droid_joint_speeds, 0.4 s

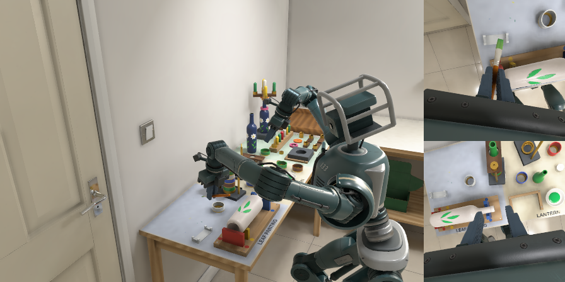R joints 134 44 -86 121 -70 103 88, 357 -163 1084, 42 -10 -90, -19 -98 2, 40. L joints 127 38 -117 92 -64 75 11, 516 176 970, 18 -14 -97, -58 -81 1, 9. Torso joints 255. Base. Camera 119 1357 1708, 29 -88 -38, -95 -30 -4

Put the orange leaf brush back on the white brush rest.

[0.00, 0.00, 0.00, 0.00, 0.00, 0.00, 0.00, 0.63, 0.00, 0.00, 0.00, 0.00, 0.00, 0.00, 0.00, 1.00, 0.000, 0.020, 0.055, -0.065]
